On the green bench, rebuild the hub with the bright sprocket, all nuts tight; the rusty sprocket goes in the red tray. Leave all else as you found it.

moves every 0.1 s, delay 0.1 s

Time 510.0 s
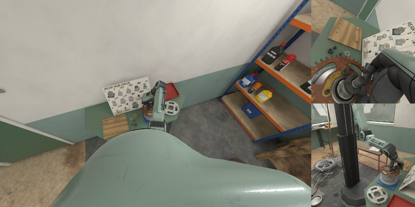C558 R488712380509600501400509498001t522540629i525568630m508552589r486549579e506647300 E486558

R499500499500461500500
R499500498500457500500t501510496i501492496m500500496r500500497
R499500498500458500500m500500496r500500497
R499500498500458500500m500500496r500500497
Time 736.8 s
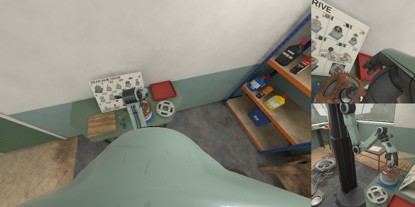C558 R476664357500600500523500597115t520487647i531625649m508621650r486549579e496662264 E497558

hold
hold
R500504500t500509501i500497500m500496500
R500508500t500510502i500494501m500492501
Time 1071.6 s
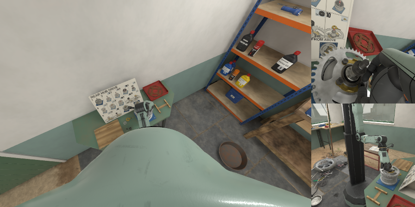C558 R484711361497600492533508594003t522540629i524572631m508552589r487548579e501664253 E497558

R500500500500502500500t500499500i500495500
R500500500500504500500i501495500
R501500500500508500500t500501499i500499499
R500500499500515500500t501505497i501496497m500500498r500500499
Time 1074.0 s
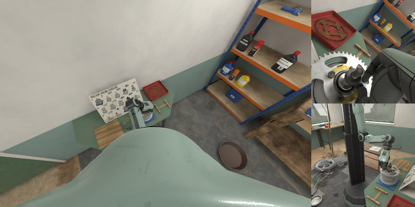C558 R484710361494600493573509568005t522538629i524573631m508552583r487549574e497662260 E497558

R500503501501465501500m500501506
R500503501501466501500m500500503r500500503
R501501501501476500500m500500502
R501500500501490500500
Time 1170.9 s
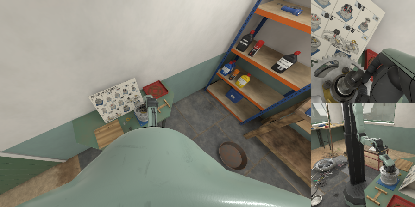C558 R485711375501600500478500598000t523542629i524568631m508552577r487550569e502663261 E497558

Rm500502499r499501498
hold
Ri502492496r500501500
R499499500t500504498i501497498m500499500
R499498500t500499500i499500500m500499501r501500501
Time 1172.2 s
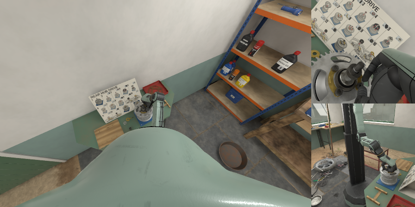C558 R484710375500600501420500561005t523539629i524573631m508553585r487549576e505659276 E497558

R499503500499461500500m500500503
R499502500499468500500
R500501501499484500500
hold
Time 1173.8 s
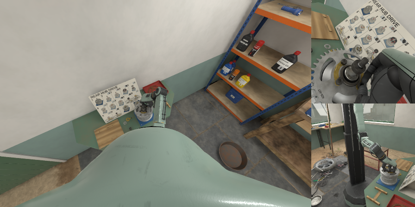C558 R484711375500600500413500550000t522542628i524569631m508553585r487548576e505659276 E497558

R502500499501534500500i502490495m500500496r500500497
R502500499501532500500m500500496r500501497
R502500499500531500500m500500496r500501497
R501500499500530499500
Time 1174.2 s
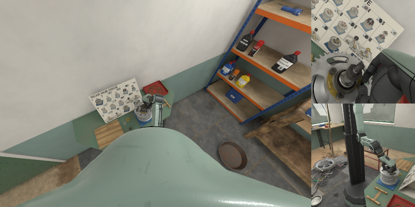C558 R485711375500600500450500586000t522542629i525569631m508553580r487549572e503662264 E497558

R501500499501526499500m500501497r500501497
R501500499501515500500
hold
R500500500r500502499
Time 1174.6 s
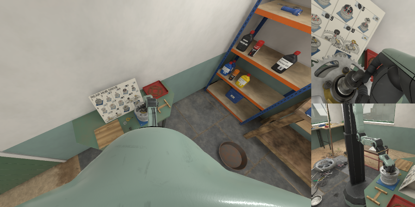C558 R485711374500600500478500598000t522542629i525569631m508554576r487550568e502663260 E497558

hold
Rt501506497i501493496r500501500
R500499500t500502499i500498499r500499500
R500497500500497500500t500499500i500501500
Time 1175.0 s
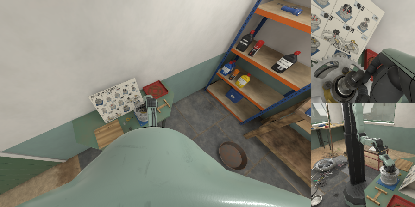C558 R485711374500600500478500598000t522542629i524569631m508554576r487551568e502663260 E497558

R500497500501487500500r500499500
R499497501501476500500t500498500i500502500
R499498501500472500500t500496500i499505500m500499505r500498505
R499499502499470500500t500498500m500500507r500499506
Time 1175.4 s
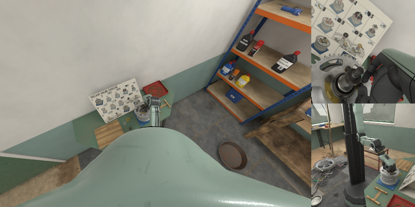C558 R484710375500600501450499587004t522540629i524571631m508553577r487550569e503662265 E497558

R499501501499468500500i500502499m500500507r500500508
R499500501500467501500m500500507r500499507
R499501500499465501500m500499506
R499502500499462500500r500499503
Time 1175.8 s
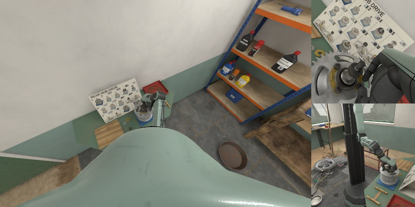C558 R484711375500600501414499551005t522539629i524573630m508553587r487548578e506658278 E497558

R498503501499461500500
R499502501499473500500m500500501
hold
hold
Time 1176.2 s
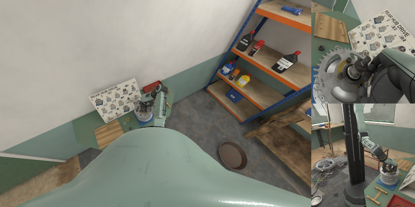C558 R483711375500600500401500514005t522539629i524573630m508552589r487548580e507653289 E497558

R500499498500500500500
hold
Rt500501500i500499500
R500501501500501500500t500504500i500496500
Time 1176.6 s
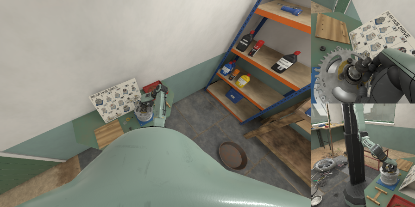C558 R483711375500600500401499514005t522539629i524573630m508552589r487548580e507653290 E497558

Rt500505500i500495500
R500500499500502500500i500495500
Rt500498500i500495500
R500500500500506500500t501501499i501498499
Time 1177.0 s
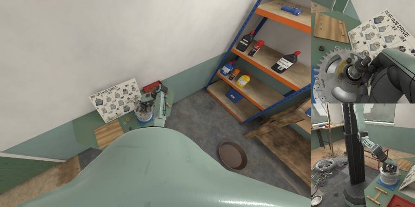C558 R483711375499600501401499516000t522542629i524569631m508552589r487548580e507653289 E497558

R501500500500513500500t501505497i501495497m500500497r500501497
R502500500500523500500t501509496i501493495m500500496r500500496
R503500500500534500500
R503500499500538500500t501509496i502491495m500500496r500500497
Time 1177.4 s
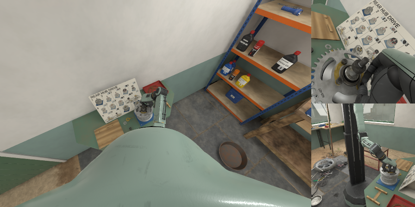C558 R484711375500600500413500549000t522542628i524569631m508552586r487548576e506658279 E497558

R502500499501535500500m500500496r500500497
R502500499501533500500m500500496r500500497
R502500499501532500500m500500496r500501497
R501500499500529500500m500500496r500501497
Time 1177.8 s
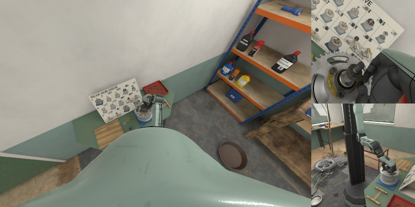C558 R485711374499600501449499586000t522542629i525569631m508552581r487549572e503662265 E497558

R501500499500528500500
R501500499501522499500m500501497r500501497
R501500500501511499500
R500500500500503500500
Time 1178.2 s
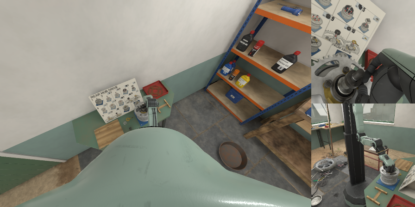C558 R485711374500600501478499598000t522542629i525569631m508553577r487550569e502663260 E497558

Rm500501499r500502499
hold
R500499500t501505498i501495498r500500499
R500498500501500500500t500501500i500499500m500499501r500499501
R500497500502494500500t500499500i500501500
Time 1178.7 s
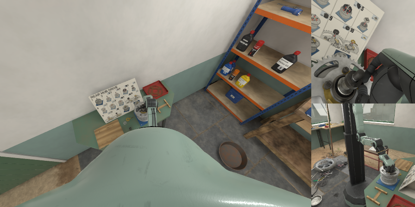C558 R485711374500600501478499598000t523542629i525569631m508554576r487551567e502663259 E497558

R499497500501483501500r500499501
R499498501500475501500t500498500i500502500
R500499502500471500500t500497500i499504500m500499505r500498504
R499499502500469500500t500498500m500499508r500499506
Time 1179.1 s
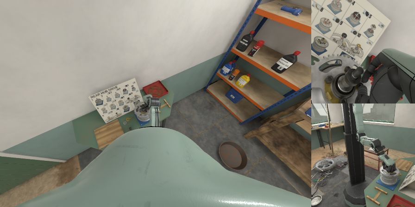C558 R484710375499600503452497588002t522541629i525571631m508553577r487550569e503662265 E497558

R499500501499467500500m500499509r500499507
R499501500499466500500m499500507r500499506
R499502500499464500500m499501505r500500505
R498503500499461500500r500500503
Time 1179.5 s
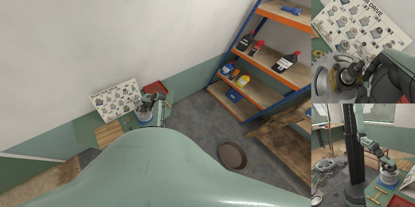C558 R484711375499600502415498553005t522539629i524574631m508552587r487548577e506658279 E497558

R499502501499464501500
R499501501499479501500
hold
hold
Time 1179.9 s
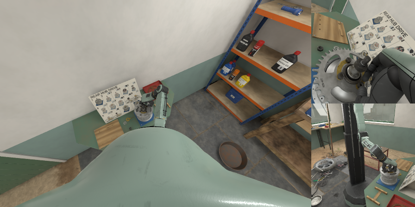C558 R483712375497600501401497514005t522539629i524574631m508553589r487548579e507653289 E497558

R500499498500500500500
hold
Rt500502500i500497500
R501501501t500505500i501494500
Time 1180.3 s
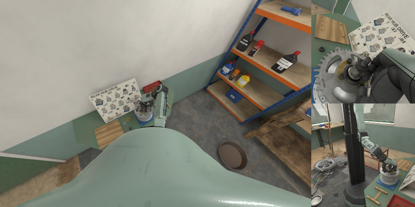C558 R483711375497600501401497514005t522539629i524574631m508553589r487548579e507653290 E497558

R501500500500502500500
Rt500504500i501494500
R500500499500503499500t500499499i500498499
R500501500500508499500t501503497i501495496m500500499r500500499
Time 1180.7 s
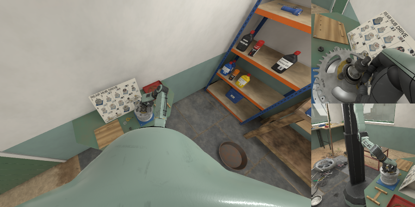C558 R484711375497600501401497516000t522543630i525569632m508553589r487548579e507653289 E497558

R501501500500515500500t501506496i501492495m500500496r500500496
R502500500500526500500t501509496i501491495
R503500499500536500500m500500496r500500496
R502500499501538500500m500500496r500500497
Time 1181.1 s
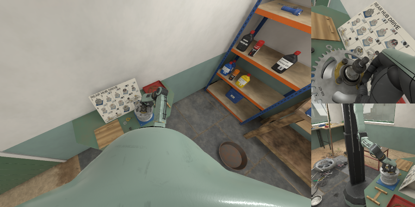C558 R484711375499600501411498546000t522542629i524569631m508553585r487548576e506658277 E497558

R502500499501535500500t501508496r500500497
R502500499500533500500i502491495m500500496r500501497
R502500499500531500500
R501500499501529500500m501500496r500501497
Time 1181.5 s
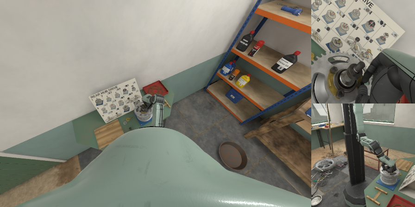C558 R485711375499600501447498585000t522542629i524569631m508553581r487549572e503662264 E497558

R501500499501528500500
R501500499501519500500m500501497r500501497
hold
R500500500500501500500
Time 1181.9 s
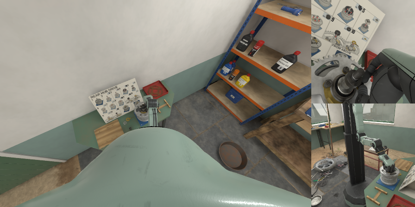C558 R485711374499600503478497597000t522542629i525569631m508554577r487550568e502663259 E497558

Rm500500499r500501499
hold
R500499500t500504498i500496498
R500498500501500500500t500499500i500499500m500500501r500499501
R500497500501493500500i500501500
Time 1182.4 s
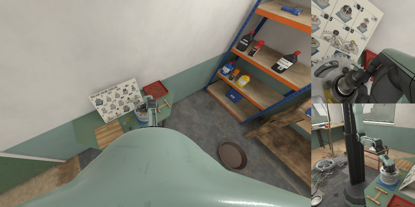C558 R485711374499600503478497597000t522542629i524569631m508554576r487551567e502663258 E497558

R499496500501481500500t500499500
R499498501500474500500t500498500i500502500
R500500501500472500500t500497500i499504500m500499506r500499505
R500500502500469501500t500498500m500498509r500499506
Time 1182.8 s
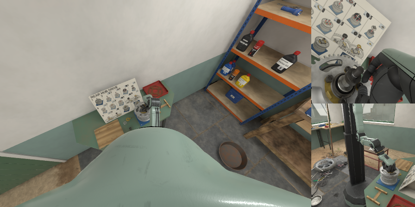C558 R484710375499600504451496587003t522541629i524571631m508554577r487550568e503662264 E497558

R499500501499467501500m500499509r500499507
R499500501499467500500m500500506r500499506
R499502500500464500500r500499505
R499503500499461500500i500500499m500500503
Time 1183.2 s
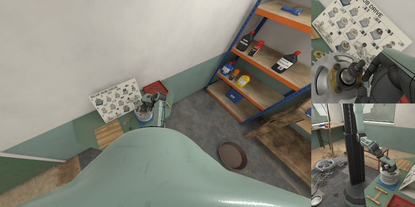C558 R484711375498600503415496552005t522539629i524574631m508552587r487548577e506658278 E497558

R499502501499465500500
R499501501499480501500r500500501
hold
hold
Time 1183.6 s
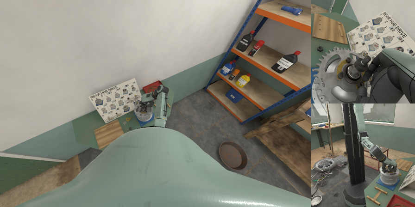C558 R484712374496600501401496514005t522539629i524574630m508552590r487548580e508653289 E497558

hold
hold
hold
R499501501
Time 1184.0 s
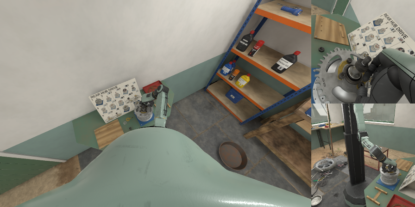C558 R484711375496600501401496514005t522539629i524574630m508552590r487548580e508653290 E497558

hold
hold
hold
R500501500500501500500t500504500i500496500
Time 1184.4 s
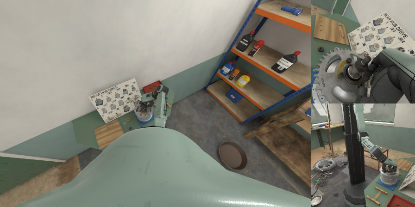C558 R483712375496600501401496515005t522539629i524574630m508552590r487548580e508653290 E497558

R500501500500502500500t500505500
R501500500500503500500i501495500
R501499500500507500500t500498500i501495500
R500500500500514500500t500499500i500499500
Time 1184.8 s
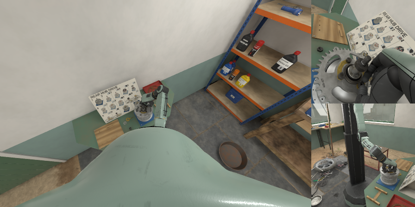C558 R484712375496600501402496519000t522542629i524570631m508552590r487548580e508654288 E497558

R501501500500525499500t500502498i500497498m500500498r500500499
R502501499500535499500m500500497r500500497
R502500498501537500500t501504498i501496498m500500496r500500496
R502500498501535500500t501504499m500500497
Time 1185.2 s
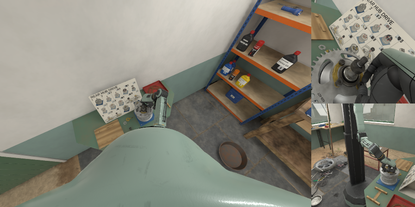C558 R484712375497600502418497557000t522542628i524569630m508552587r487548578e505660273 E497558

R502500499501533500500m500500497r500501497
R501500499501531500500t501504499i501495498m500500497r500501497
R500500499500529500500t500505498i501494497m500500497r500501497
R500501499500527500500t500506497m500500497r500501497
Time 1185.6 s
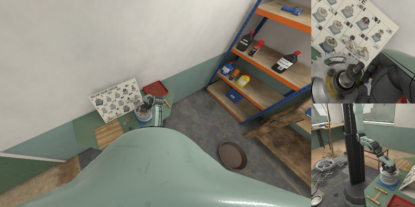C558 R485712375498600503455496589000t523542629i525569631m508552583r487549574e503662261 E497558

R499500499501521499500t501507497i501493497m500501497
R499500500501510499500t501508497m500501497r500501498
Rt501508496i501492496m500501497r500501498
Rt501509496i502491495r500501498
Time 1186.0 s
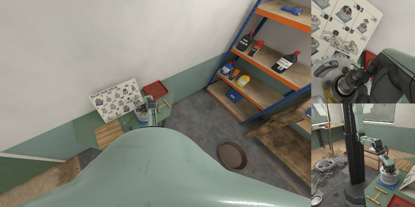C558 R485711374499600504478496598000t522542629i524569631m508553579r487550571e502663258 E497558

Rt501508496i502492496m500501498r500501498
Rt501504498i501496498m500500499r500500499
R499499500501500500500t500501500i499500500m500500501r500499501
R499498500501495500500t499499500i499501500
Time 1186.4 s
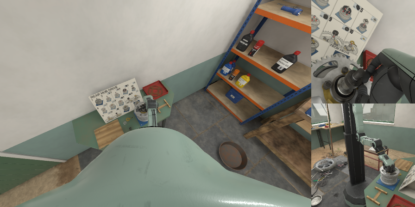C558 R485711374499600505478495597000t522542629i524569631m508554577r487551569e502663258 E497558

R499497500501484500500t500499500r500500501
R500498501500476501500t500498500i500502500
R500499501500473501500t500497500i499504500m500499504r500499503
R500500501500471500500t500498500i500504500m500499506r500499506
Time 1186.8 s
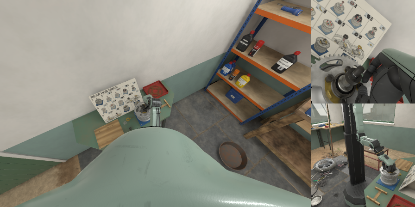C558 R484711375497600505449494586003t522540629i524571631m508553580r487550571e503662263 E497558

R500500501499469500500m500500507r500499506
R500500501499468500500m500500506r500499506
R499501501500466500500m500500505
R499503501499462500500
